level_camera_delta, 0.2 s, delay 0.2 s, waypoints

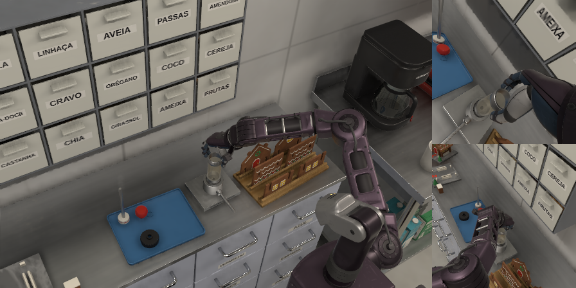R 69 1160 1013, 1 100 0, -76 0 66, 50, tips 12 8 104, 20 71 105, 5 71 105, -8 34 53, -19 34 48. Base. Camera 1322, 5 73 68, 100 -6 0

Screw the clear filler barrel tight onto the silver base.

R501500502499412500499t500500500i500501500m500500500r500500502l501499502 B500499500
